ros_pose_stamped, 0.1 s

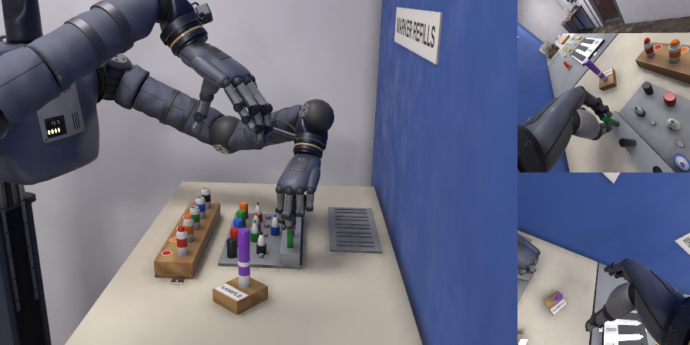R 580 -131 324, 0 0 -100, 100 0 0, 96, tips 15 -12 123, 21 106 124, 4 106 125, -13 107 122, -28 104 102. L 601 85 89, 0 0 -100, 2 100 0, 7, tips 15 -34 125, 24 -55 126, 7 -57 126, -9 -40 66, -21 -39 59. Base. Camera 945 -867 517, -38 87 -31, 92 39 -1
right_pose: {position: {x: 0.5797, y: -0.1311, z: 0.3238}, orientation: {x: -0.707, y: -0.707, z: 0.000, w: 0.000}}
right_gripper: {position: 0.0960}
right_thumb: {thumb_x: 0.0150, thumb_y: -0.0120, thumb_z: 0.1231}
right_index: {index_x: 0.0211, index_y: 0.1056, index_z: 0.1242}
right_middle: {middle_x: 0.0040, middle_y: 0.1063, middle_z: 0.1253}
right_ring: {ring_x: -0.0125, ring_y: 0.1067, ring_z: 0.1216}
right_little: {little_x: -0.0281, little_y: 0.1044, little_z: 0.1022}
left_pose: {position: {x: 0.6008, y: 0.0852, z: 0.0893}, orientation: {x: 0.008, y: 1.000, z: -0.001, w: 0.001}}
left_gripper: {position: 0.0066}
left_thumb: {thumb_x: 0.0147, thumb_y: -0.0342, thumb_z: 0.1250}
left_index: {index_x: 0.0240, index_y: -0.0549, index_z: 0.1264}
left_middle: {middle_x: 0.0068, middle_y: -0.0565, middle_z: 0.1263}
left_ring: {ring_x: -0.0094, ring_y: -0.0396, ring_z: 0.0658}
left_little: {little_x: -0.0211, little_y: -0.0385, little_z: 0.0591}
base: {forward: 0.0000, left: 0.0000, turn_left: 0.000}

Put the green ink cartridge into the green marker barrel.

right_pose: {position: {x: 0.5799, y: -0.1311, z: 0.3237}, orientation: {x: -0.707, y: -0.707, z: 0.000, w: 0.000}}
left_pose: {position: {x: 0.6010, y: 0.0853, z: 0.0891}, orientation: {x: 0.008, y: 1.000, z: -0.002, w: 0.001}}
left_gripper: {position: 0.0000}
left_thumb: {thumb_x: 0.0157, thumb_y: -0.0422, thumb_z: 0.1227}
left_index: {index_x: 0.0230, index_y: -0.0533, index_z: 0.1249}
left_middle: {middle_x: 0.0058, middle_y: -0.0556, middle_z: 0.1246}
left_ring: {ring_x: -0.0094, ring_y: -0.0401, ring_z: 0.0633}
left_little: {little_x: -0.0211, little_y: -0.0395, little_z: 0.0571}
base: {forward: -0.0001, left: 0.0000, turn_left: 0.000}
